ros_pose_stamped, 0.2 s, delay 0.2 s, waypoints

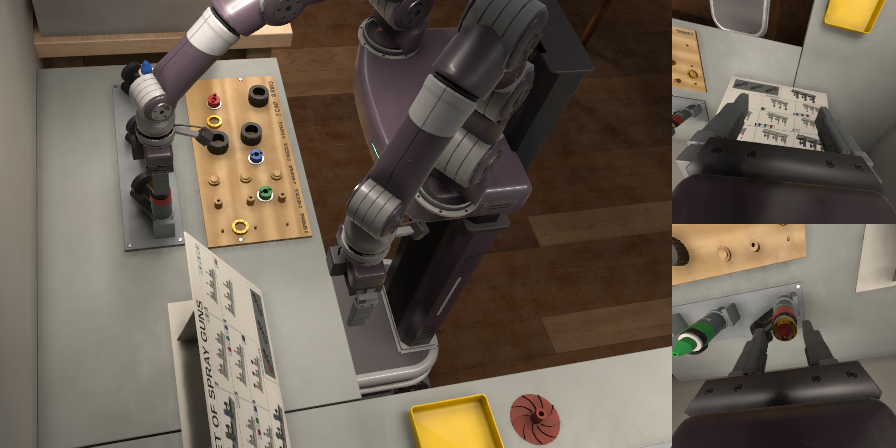R 545 -23 177, 0 0 -100, 0 100 0, 50. L 283 365 357, 0 0 -100, 0 100 0, 94. Base. Camera 563 840 1315, -25 -51 -82, -96 22 15
right_pose: {position: {x: 0.5446, y: -0.0230, z: 0.1771}, orientation: {x: -0.002, y: 1.000, z: -0.001, w: 0.001}}
right_gripper: {position: 0.0499}
left_pose: {position: {x: 0.2832, y: 0.3652, z: 0.3574}, orientation: {x: 0.000, y: -1.000, z: -0.002, w: 0.001}}
left_gripper: {position: 0.0940}
base: {forward: 0.0000, left: 0.0000, turn_left: 0.000}

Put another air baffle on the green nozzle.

right_pose: {position: {x: 0.4810, y: -0.0120, z: 0.1822}, orientation: {x: -0.007, y: 1.000, z: -0.001, w: 0.000}}
left_pose: {position: {x: 0.2829, y: 0.3651, z: 0.3576}, orientation: {x: 0.000, y: -1.000, z: 0.000, w: 0.001}}
base: {forward: -0.0002, left: -0.0002, turn_left: 0.000}
